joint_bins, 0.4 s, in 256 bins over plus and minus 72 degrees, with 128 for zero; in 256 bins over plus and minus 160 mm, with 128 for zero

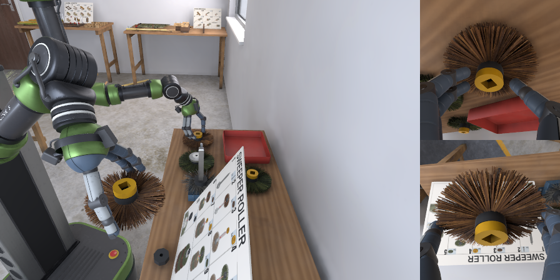R joints -17 11 120 -40 -103 -104, 561 -140 273, 35 13 -93, -34 94 0, 126, tips 0 -76 145, 12 75 146, -12 75 146. L joints 36 -5 98 -10 -50 -134, 463 466 41, 34 -13 -93, 33 94 -1, 55, tips 0 37 145, 12 -35 146, -12 -36 146. Torso joints 703. Base. Camera 802 -397 601, -26 80 -54, 94 33 3

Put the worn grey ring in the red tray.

128 128 128 128 128 128 241 128 128 128 128 128 128 128 128 128 115 125 140 119 116 141 242 128 154 128 128 101 128 128 101 128 128 128 128 128
